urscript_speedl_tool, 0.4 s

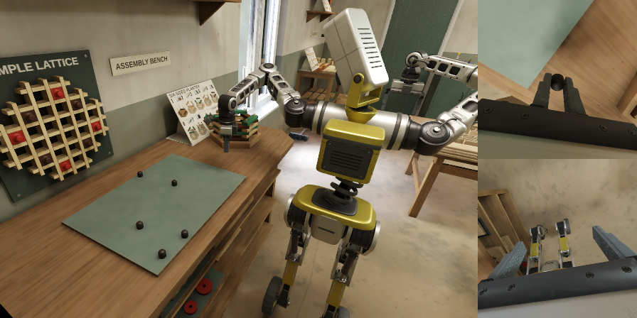R 711 337 1077, 0 100 0, 88 0 -47, 110. L -37 519 1011, 0 100 0, 5 0 100, 21. Base. Camera 632, 2 49 87, 100 -3 0

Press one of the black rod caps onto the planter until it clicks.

speedl(in_tool([0.000, 0.000, 0.000, 0.00, 0.00, 0.00]), a=5) # right
rq_move(0) # right
speedl(in_tool([-0.058, 0.241, -0.109, 0.00, -0.01, 0.35]), a=5) # left
rq_move(227) # left
set_base([0.000, 0.000, 0.000])
